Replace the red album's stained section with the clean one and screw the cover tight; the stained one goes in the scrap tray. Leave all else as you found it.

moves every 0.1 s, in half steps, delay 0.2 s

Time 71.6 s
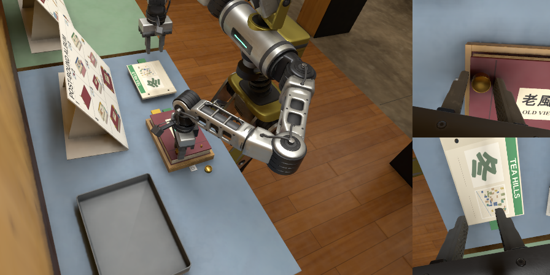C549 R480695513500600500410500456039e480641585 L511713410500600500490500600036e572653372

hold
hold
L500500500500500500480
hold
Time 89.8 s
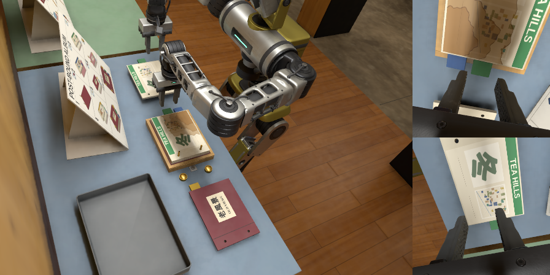C549 R480695513500600500410500456039e480640586 L498708459500600500410500457040e535652397

L499538498
L499538498
L500534500
L500528500
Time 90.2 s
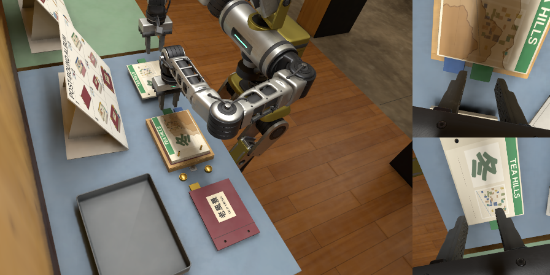C549 R480695513500600500410500456039e480640586 L498714459500600500410500457040e535656397

L500516500
hold
L498500501
L498500501500500500460
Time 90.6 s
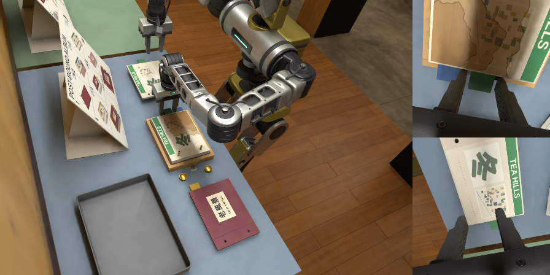C549 R480695513500600500410500456039e480640586 L498719459500600500410500457040e535658397

hold
hold
hold
L500494500
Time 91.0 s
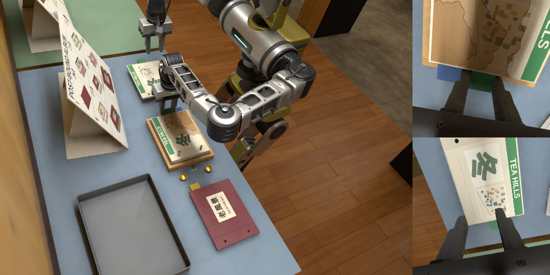C549 R480695513500600500410500456039e480640586 L498719459500600500410500457031e535658397

L500482500
L502470499
L502466499
L500466500e499474498
L500468500
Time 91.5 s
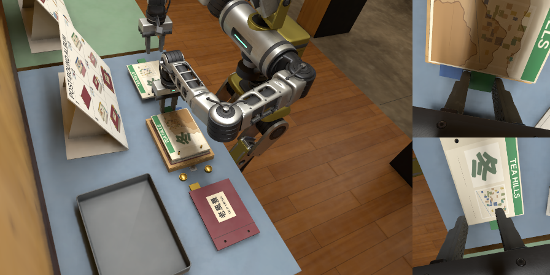C549 R480695513500600500410500456039e480640586 L498713459500600500410500457031e535656396

L500476500
hold
hold
hold
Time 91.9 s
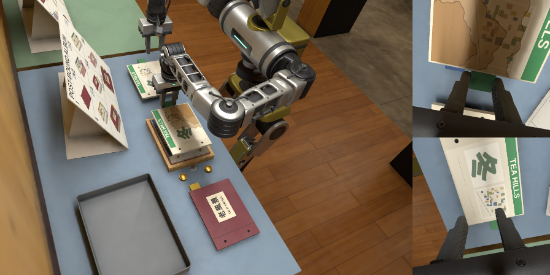C549 R480695513500600500410500456039e480641586 L498709459500600500410500457031e535652396

L494500481
L487500457
L480500428
L475498411499498498500
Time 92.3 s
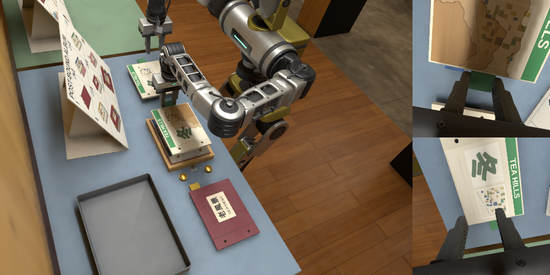C549 R480695513500600500410500456039e480641586 L497709454500600500410500457031e537653394

L472498401
L472500397
L471500395
L471498395e528494477
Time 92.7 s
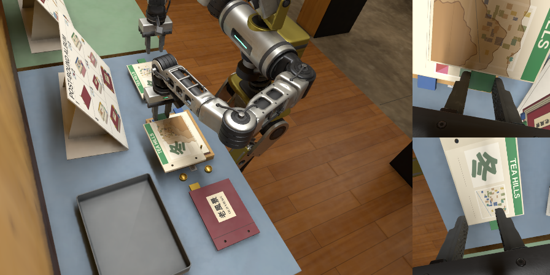C549 R480695513500600500410500456039e480641586 L491709434500600501410501457031e546653386

L469498396e524492482
L469498396498498501500e518496487
L472500397e511500491
L472500397e503500498
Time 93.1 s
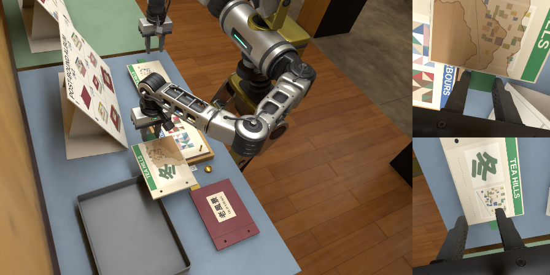C549 R480695513500600500410500456039e480640586 L484709411500600501410501456031e551653382

L470498398e493498504
L468498399e485498511
L470502402e478500517
L475510411
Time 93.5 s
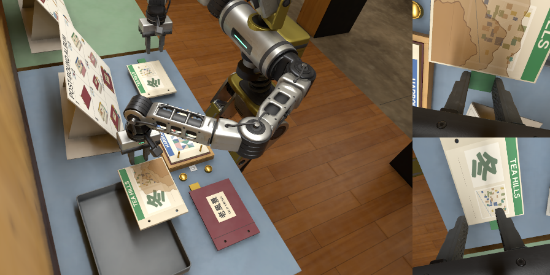C549 R480695513500600500410500456039e480641586 L478709388500600501410501456031e550653383

L483522441
L490532474
L494522494
hold
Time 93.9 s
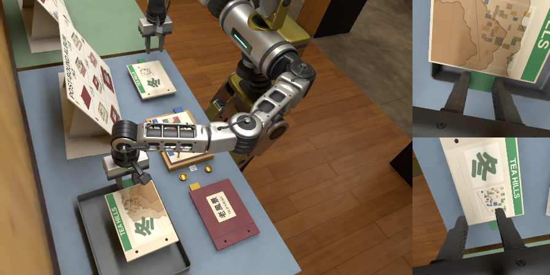C549 R480695513500600500410500456039e480640585 L474712375500600501410501456031e545655387

L500498500
hold
L500502500
L499516503
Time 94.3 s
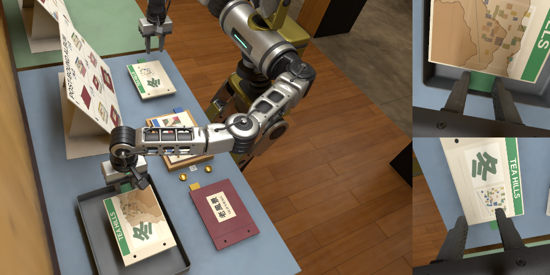C549 R480695513500600500410500456039e480640585 L474714374500600501410500456031e545656387

L499530503
L498542501
L498544501497498499500
L499538503
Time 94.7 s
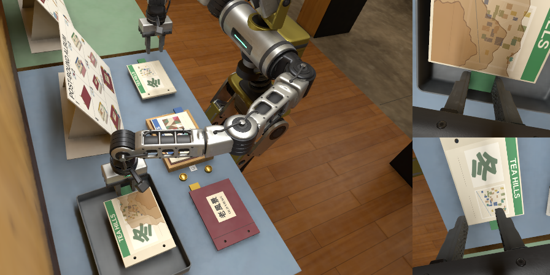C549 R480695513500600500410500456039e480640585 L474720375500600501410500456031e544659388

L501526502
hold
L500504500500500500510
L500500500500500500509
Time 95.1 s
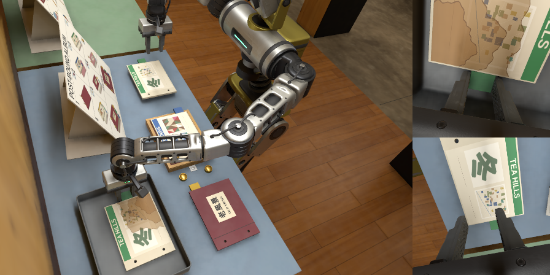C549 R480695513500600500410500456039e480640585 L474726375500600500411500455031e544662388

hold
hold
hold
hold
hold
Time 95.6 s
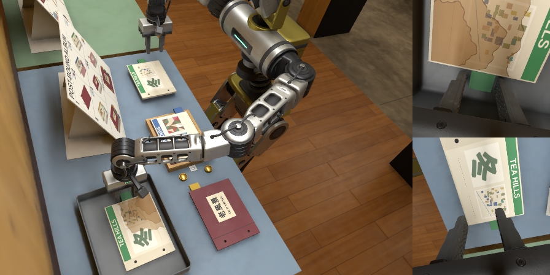C549 R480695513500600500410500456039e480640585 L474727375500600500411500455040e544662388

R497502502 L500496500
R487512517 L500478500
R472524536500500500503 L500456500
R458538556 L504428503e508462489
R448546566500502500500 L515412506e519454480
R454540558 L546426516
